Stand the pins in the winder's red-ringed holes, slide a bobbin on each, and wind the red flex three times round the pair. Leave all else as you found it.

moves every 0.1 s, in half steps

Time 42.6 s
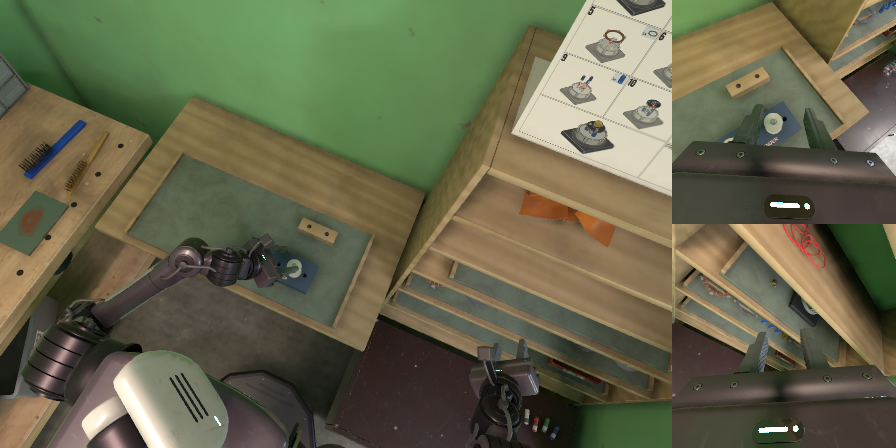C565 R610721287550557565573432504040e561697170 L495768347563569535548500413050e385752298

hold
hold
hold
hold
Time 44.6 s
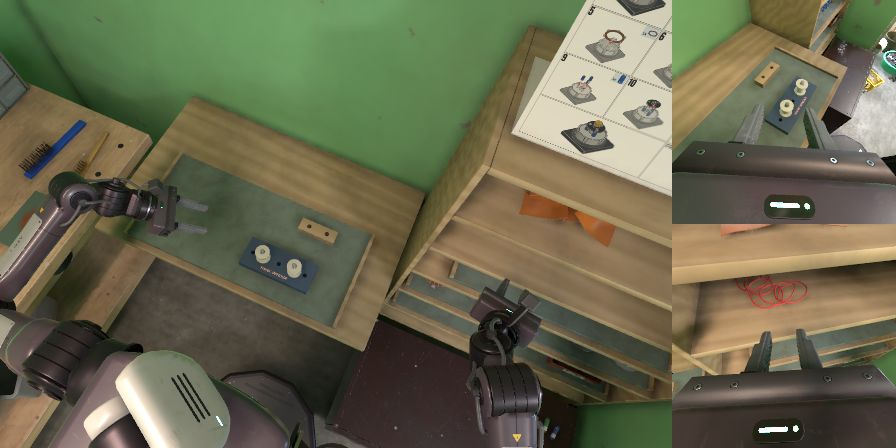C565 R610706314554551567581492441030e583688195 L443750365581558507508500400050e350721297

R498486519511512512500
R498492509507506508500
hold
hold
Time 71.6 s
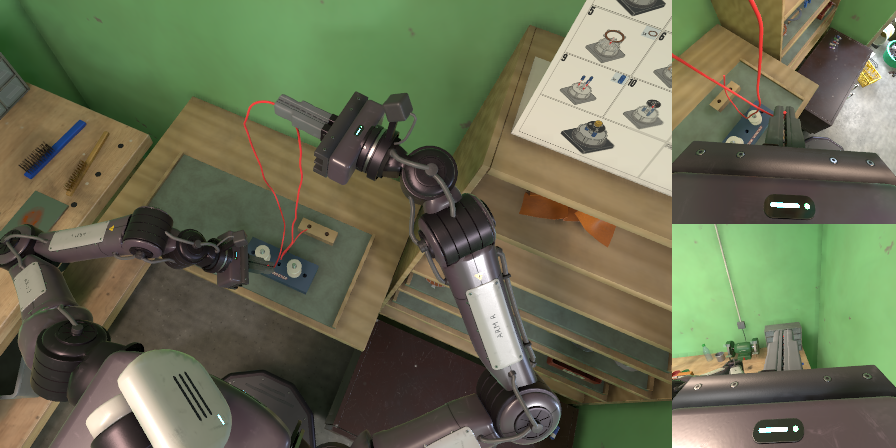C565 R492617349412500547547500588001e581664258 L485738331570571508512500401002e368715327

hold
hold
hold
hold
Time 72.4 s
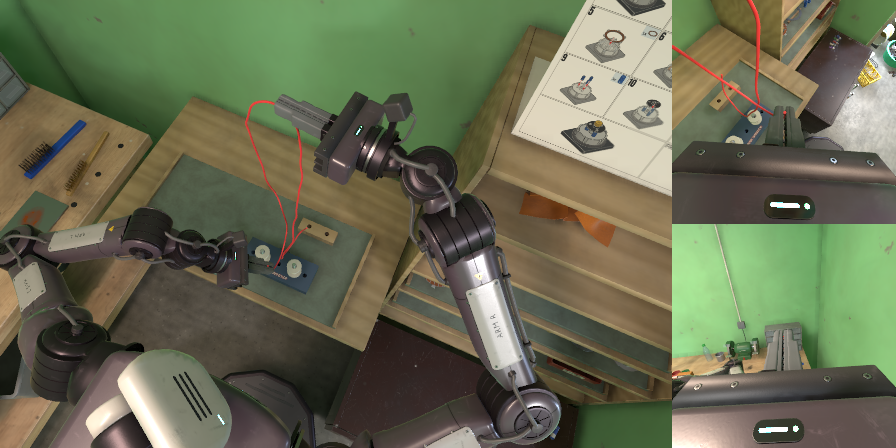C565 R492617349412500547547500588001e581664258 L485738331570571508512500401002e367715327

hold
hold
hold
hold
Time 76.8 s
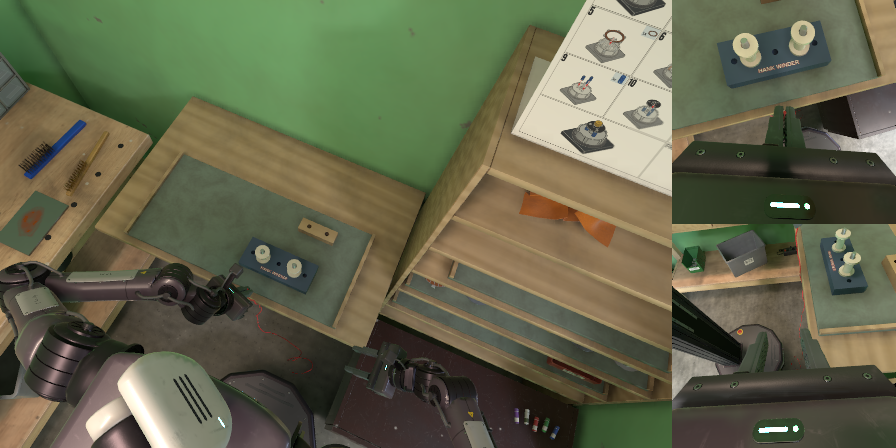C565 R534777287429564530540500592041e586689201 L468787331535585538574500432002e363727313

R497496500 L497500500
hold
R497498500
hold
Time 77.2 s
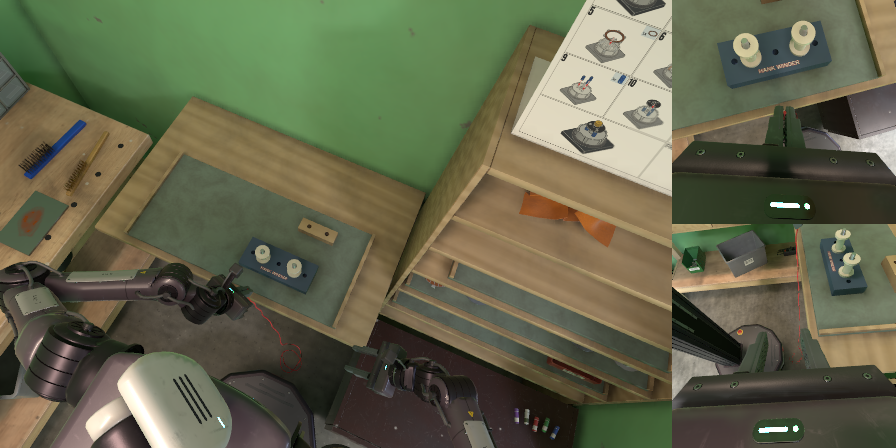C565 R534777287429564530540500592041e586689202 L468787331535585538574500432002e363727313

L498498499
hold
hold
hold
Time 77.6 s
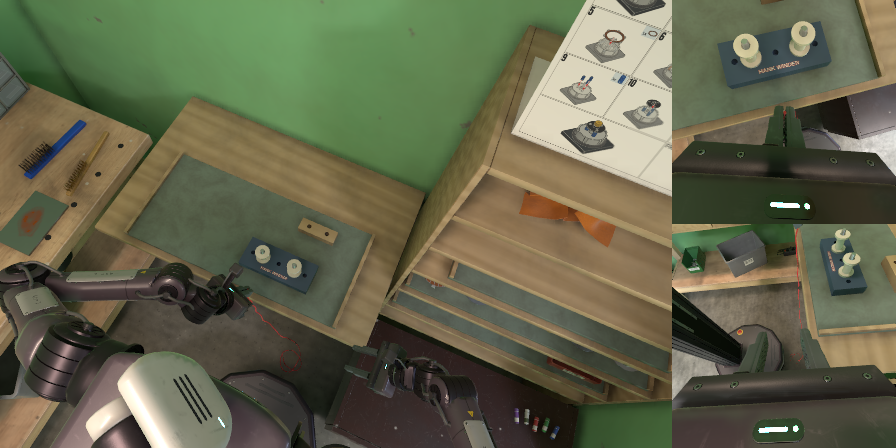C565 R534777287429564530540500592041e586689202 L468787331535585538574500432002e363727313

hold
hold
hold
hold
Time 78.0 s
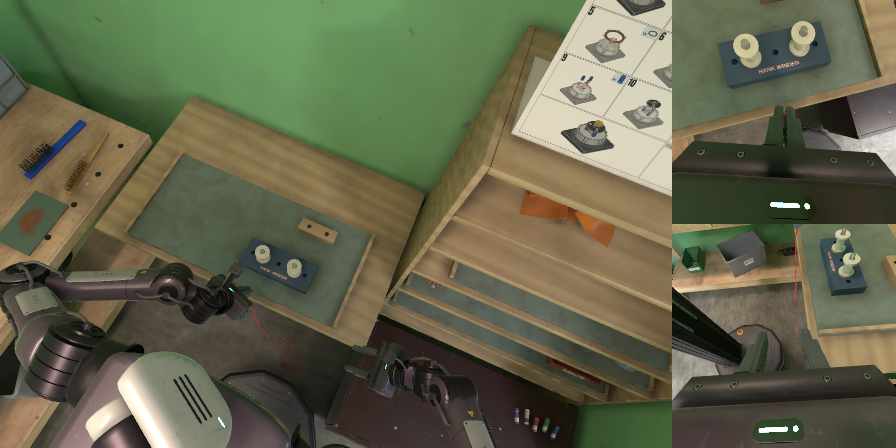C565 R534777287429564530540500592041e586689202 L468787331535585538574500432002e363727313

hold
hold
hold
hold
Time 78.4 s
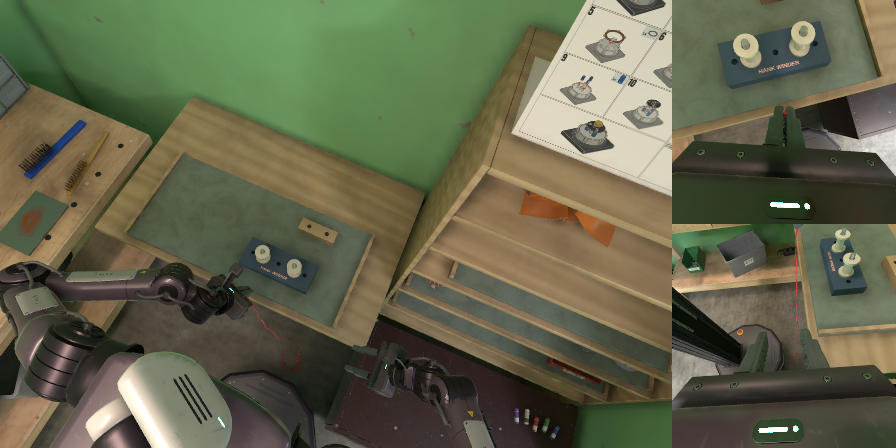C565 R534777287429564530540500592041e586689202 L468787331535585538574500432002e363727313

hold
hold
hold
hold
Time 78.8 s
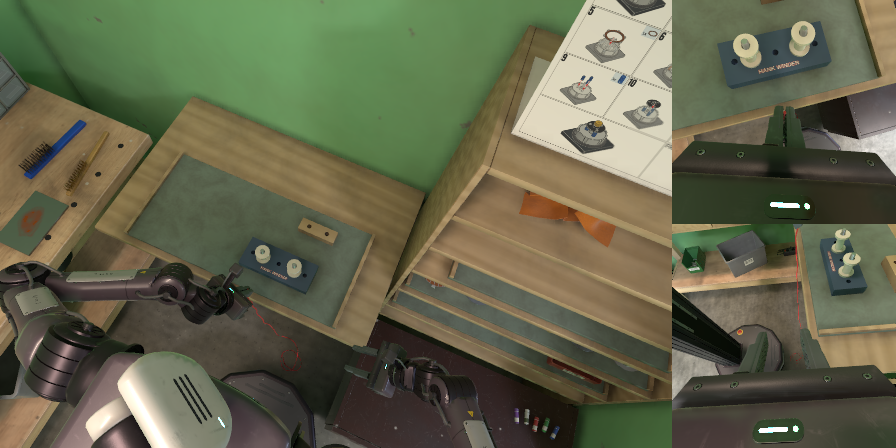C565 R534777287429564530540500592041e586689202 L468787331535585538574500432002e363727313

hold
hold
hold
hold
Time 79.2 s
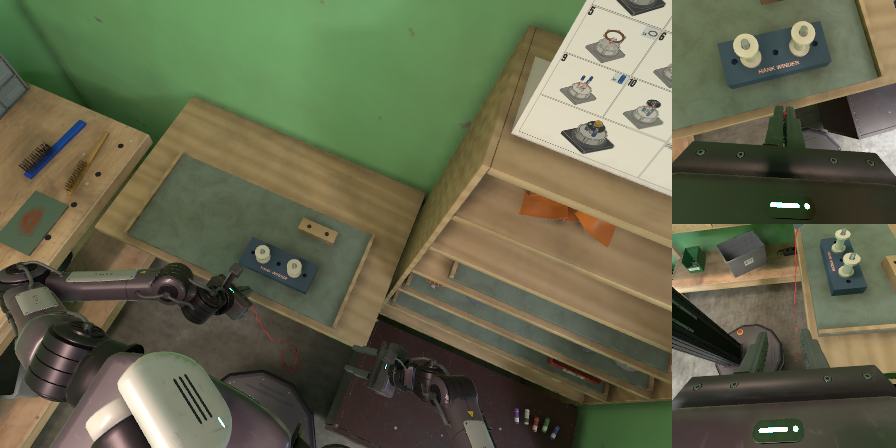C565 R534777287429564530540500592041e586689202 L468787331535585538574500432002e363727313

hold
hold
hold
hold
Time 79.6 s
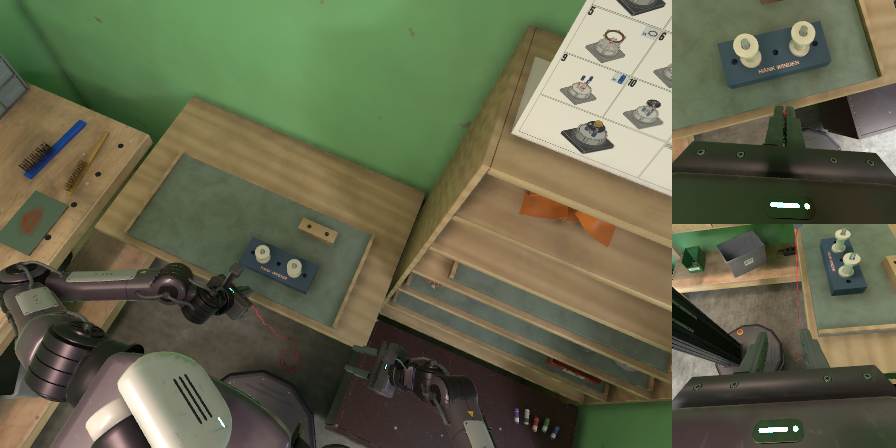C565 R534777287429564530540500592041e586689202 L468787331535585538574500432002e363727313

hold
hold
hold
hold
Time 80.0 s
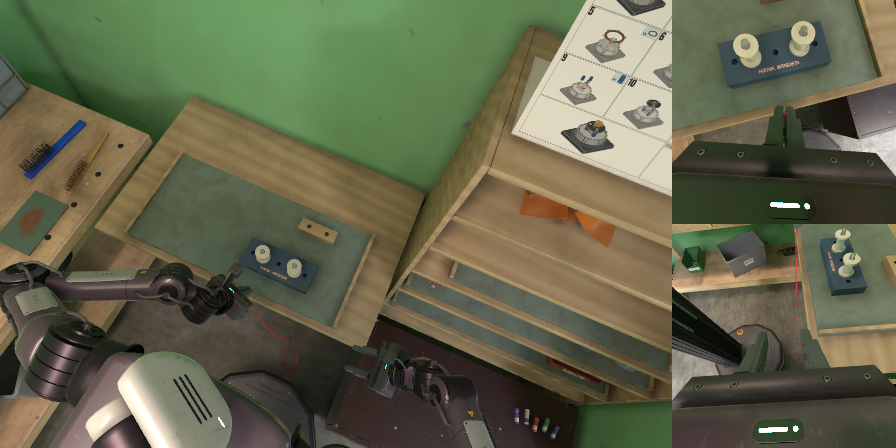C565 R534777287429564530540500592041e586689202 L468787331535585538574500432002e363727313

hold
hold
hold
hold
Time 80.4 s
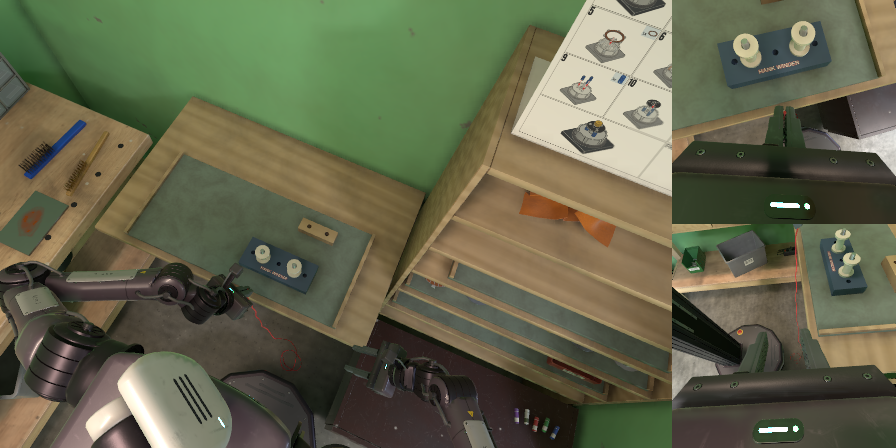C565 R534777287429564530540500592041e586689202 L468787331535585538574500432002e363727313

hold
hold
hold
hold
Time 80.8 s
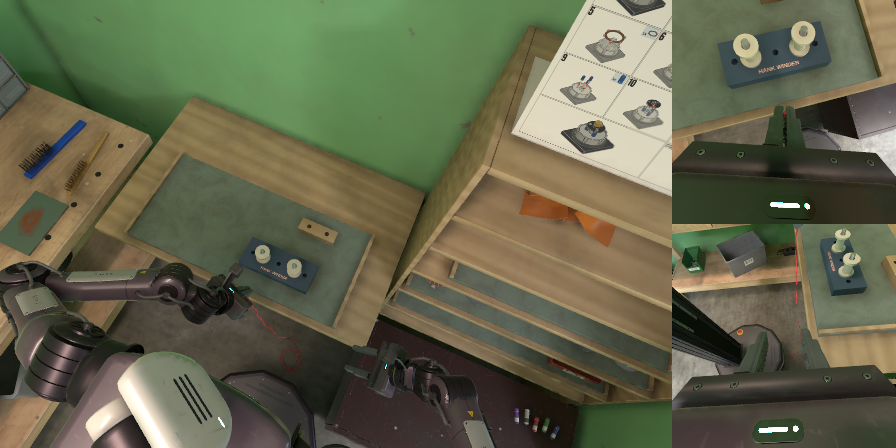C565 R534777287429564530540500592041e586689202 L468787331535585538574500432002e363727313

hold
hold
hold
hold
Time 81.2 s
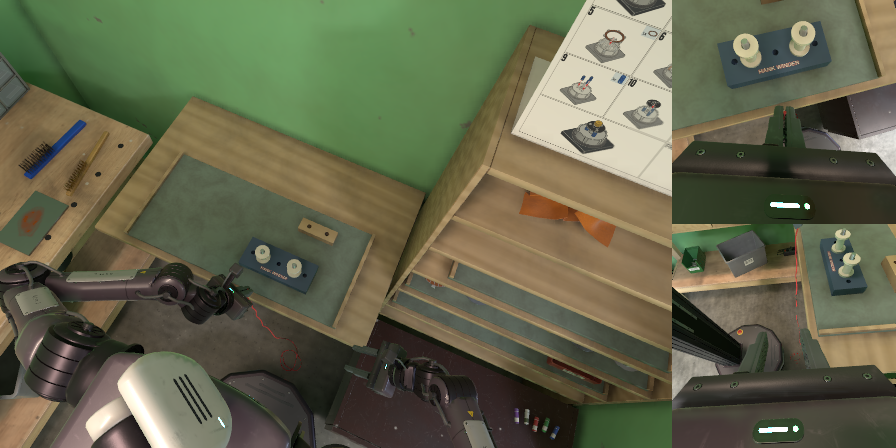C565 R534777287429564530540500592041e586689202 L468787331535585538574500432002e363727313

hold
hold
hold
hold
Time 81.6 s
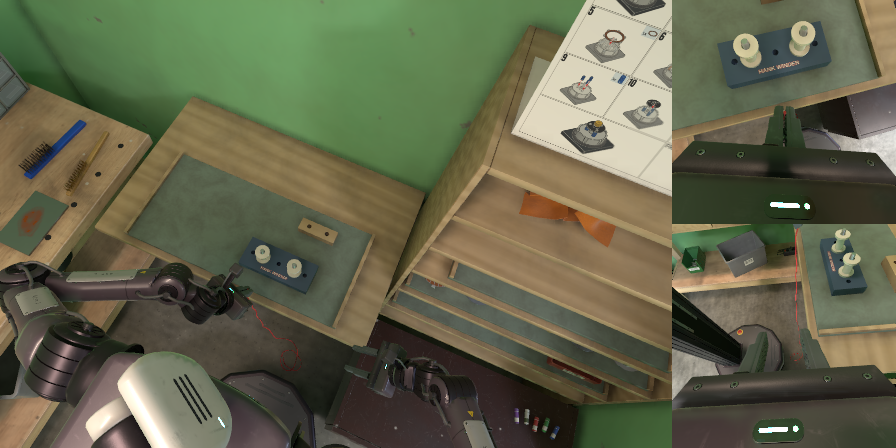C565 R534777287429564530540500592041e586689202 L468787331535585538574500432002e363727313

hold
hold
hold
hold
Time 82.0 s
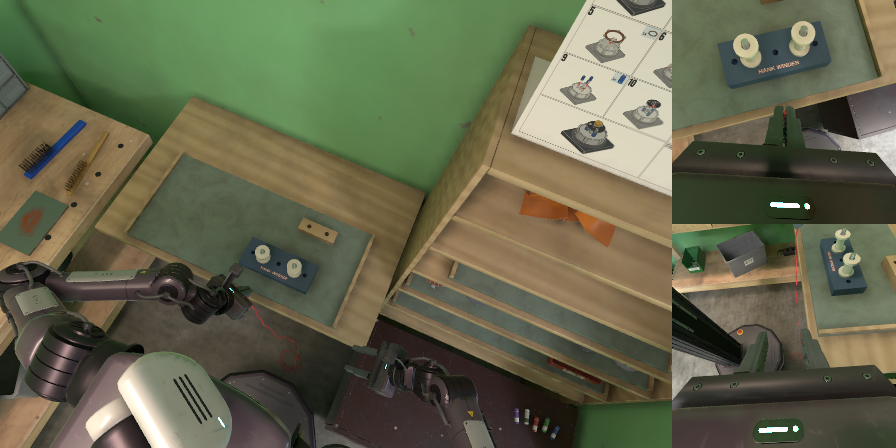C565 R534777287429564530540500592041e586689202 L468787331535585538574500432002e363727313

R516486490 L493512518500496500500
R536470480 L486524540501492498500
R550462476 L481534559501488498500
R554460474 L477538571501488498500
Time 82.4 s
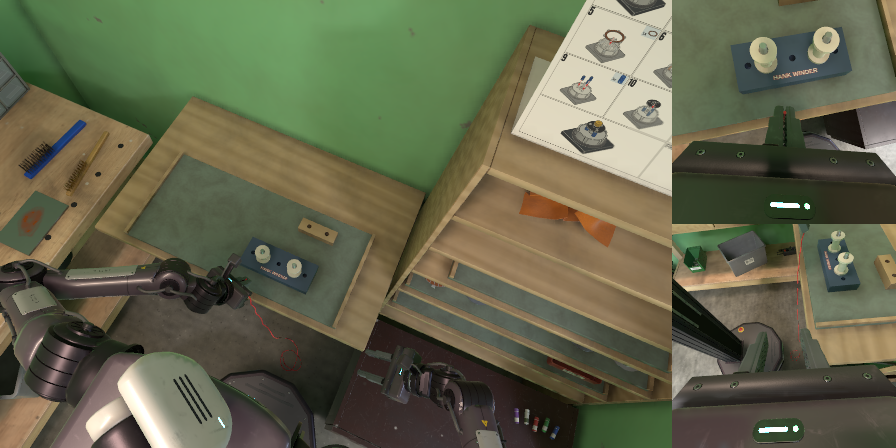C565 R543770283430564530540500592041e584687196 L465793341533585541578500438002e362726313

R549462477e489492476 L474538577501488498500
R539470483e491502483 L476534578504488498500
R522482489e496500492 L476528578504488498500
L479522578504490498500
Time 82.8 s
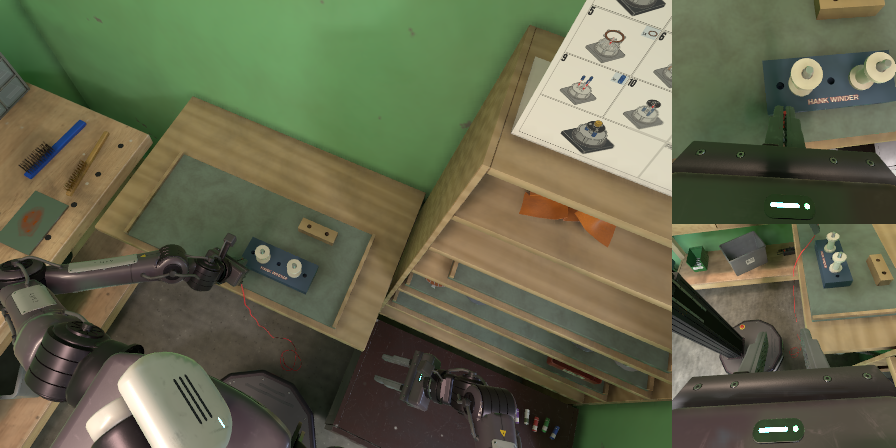C565 R550765280429564530540500592041e581685192 L460800358530584545583500445002e362725314

L493514579502492497500
L510508577502494497500
L534504570504500498500
L555502556504504498500
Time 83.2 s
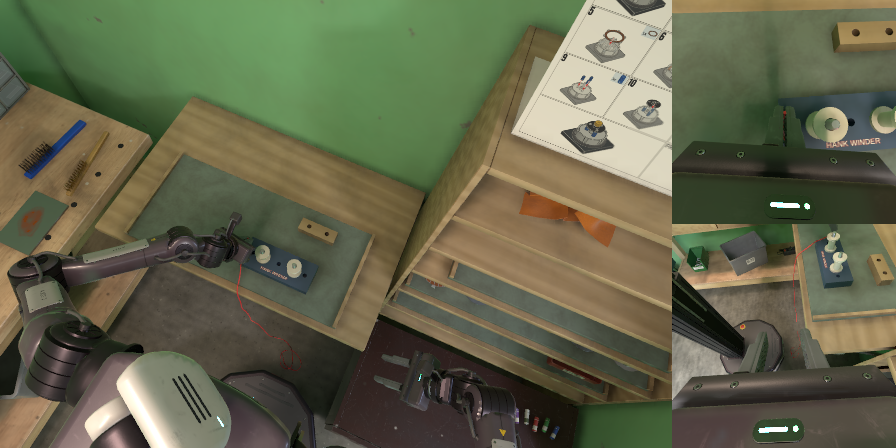C565 R550765281429564530540500592041e581685192 L465803375530583548584500446002e368729317

L569500535503506500500
L577500513503508500500
L579498491501510498500
L580498477501512498500
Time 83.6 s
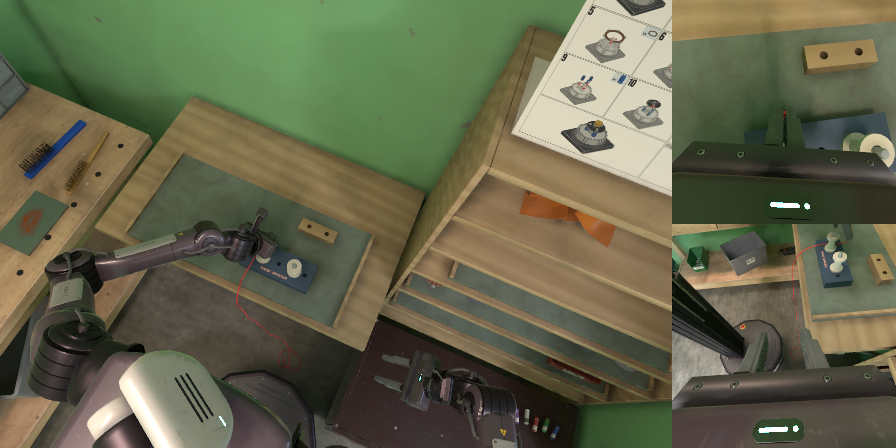C565 R550765280429564530540501592041e581685192 L480803377533582547581500442002e381735322

L577498467501512498500
L577498464501512498500
L574500462501512498500
L572500461501510498500
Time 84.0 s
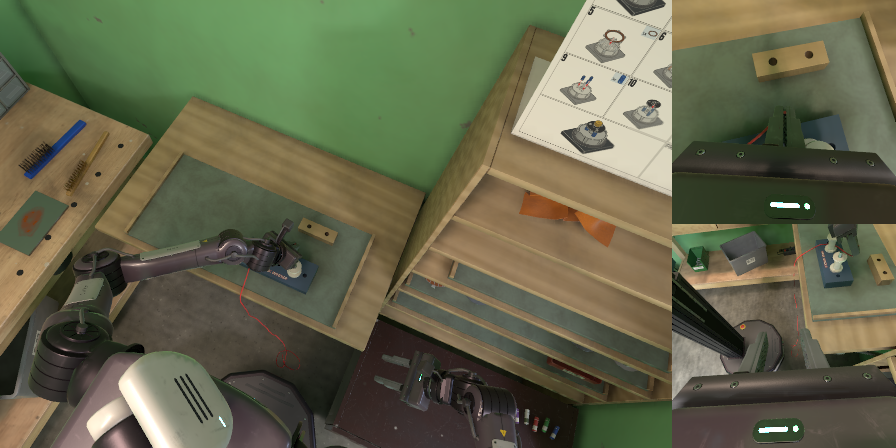C565 R550765280429564530540500592041e581685192 L499803369538581544575500434002e392739324

L567502451501510498500
L559502442500512500500
L538498430500512500500e524516489
L515498420498510499500
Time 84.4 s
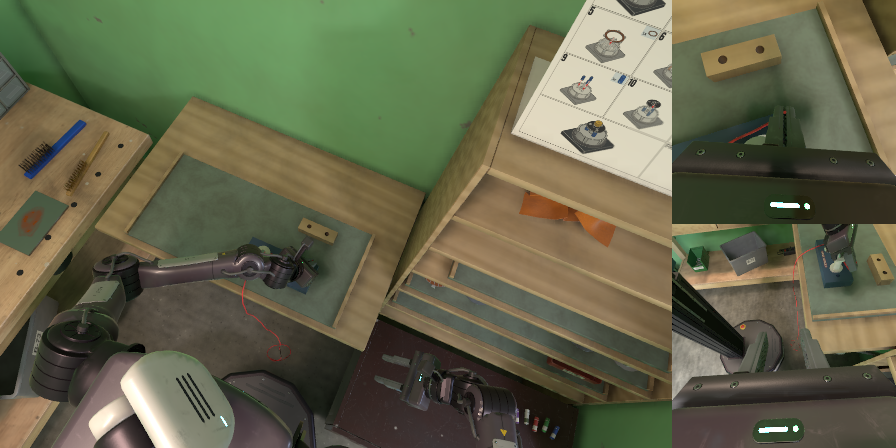C565 R550765280429564530540501592041e581685192 L511804355542581540569500428002e400742323

L486500418497508500500
L466500424
L445502441498502503500
L431502458498500503500
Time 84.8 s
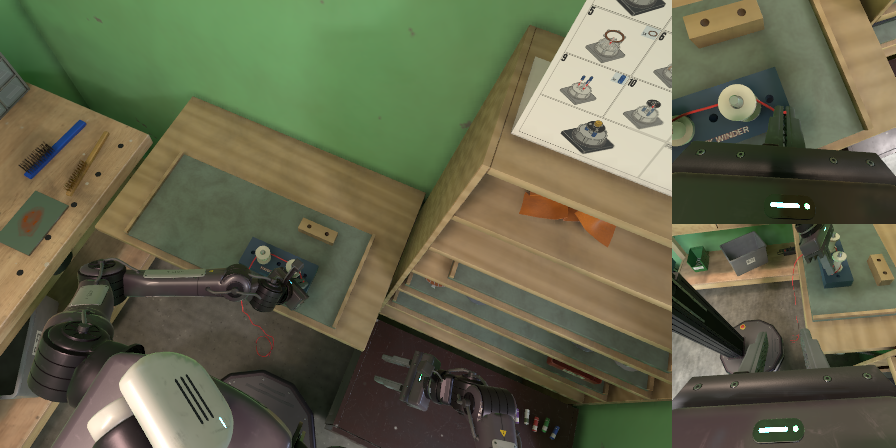C565 R550765280429564530540500592041e581685192 L502804341542583538567500426002e393742320

L420502482498496503500
L415502501496490502500
L414500518497488500500
L416500528499488502500
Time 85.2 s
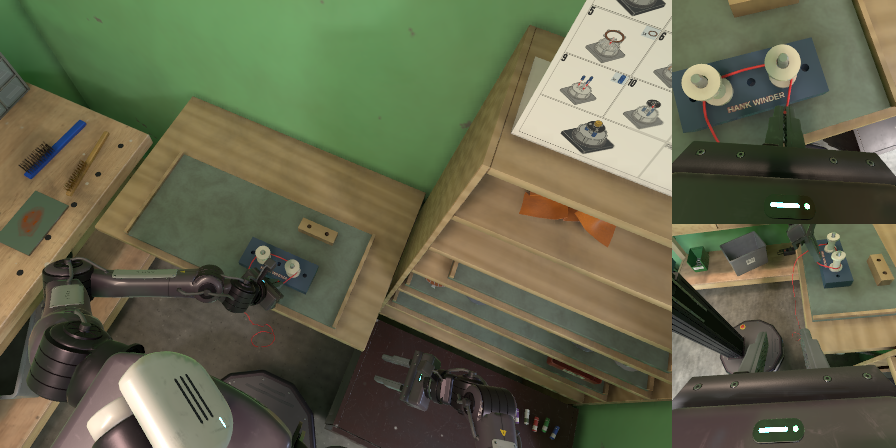C565 R550765280429564530540500592041e581685192 L486804341538584539571500430002e378736318

L419500530499486502500
L420502533499484502500
L422502540500484500500
L425500545500484500500
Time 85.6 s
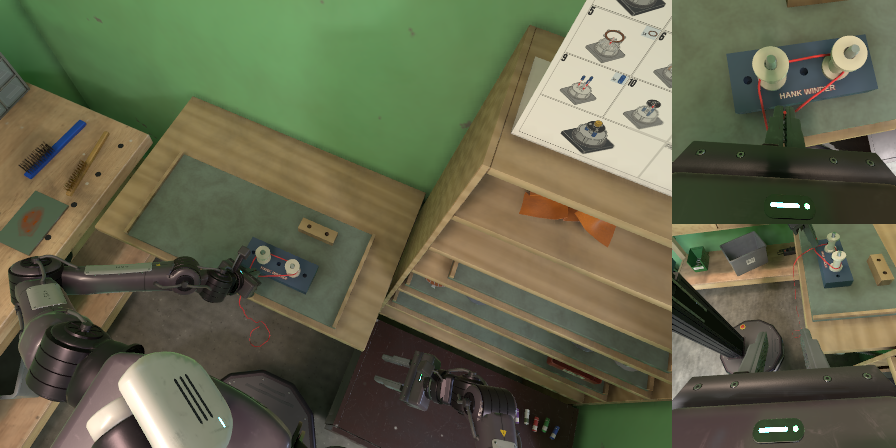C565 R550765280429564530540500592041e581685192 L468804350533584543580499440002e367729316

L435500556502486501500
L450500565502488501500
L474500574501490498500
L498500580504492498500
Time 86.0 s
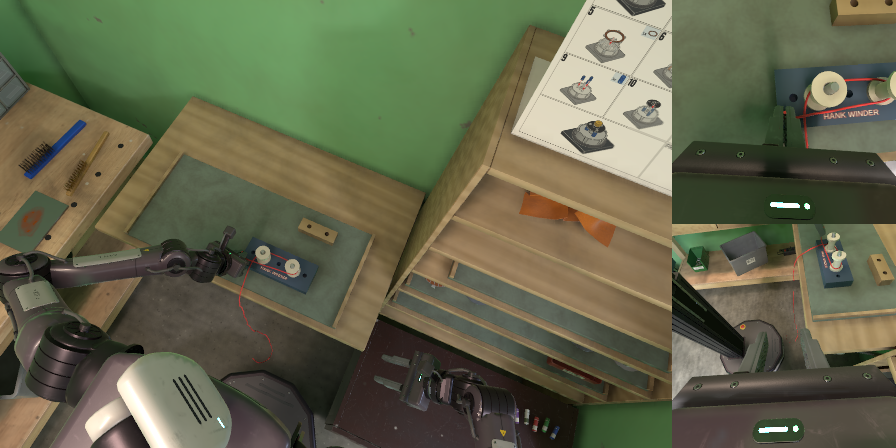C565 R550765280429564530540500592041e581685192 L459805366530584546585500447002e363724317

L524500576504498498500
L546500565504502498500
L565500544503504500500
L575500521503508500500
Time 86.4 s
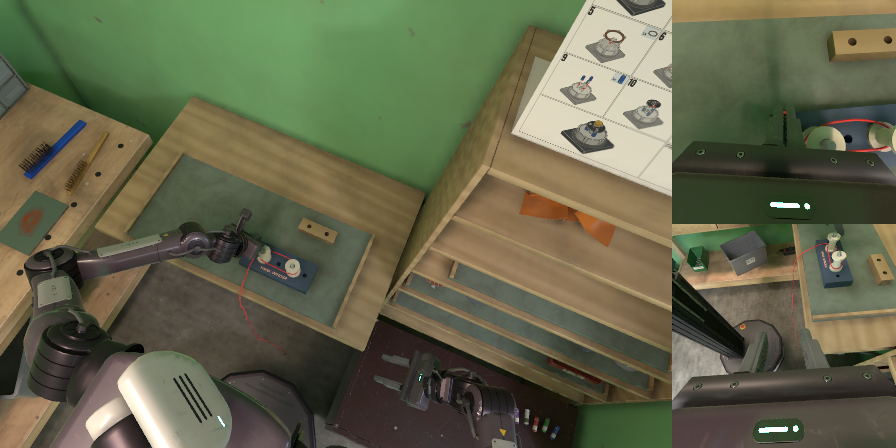C565 R550765281429564530540500592041e581685192 L471805378531582547584500445002e374730321

L578498501502510497500
L579498484501512498500
L580498474501512498500
L579498468501512498500
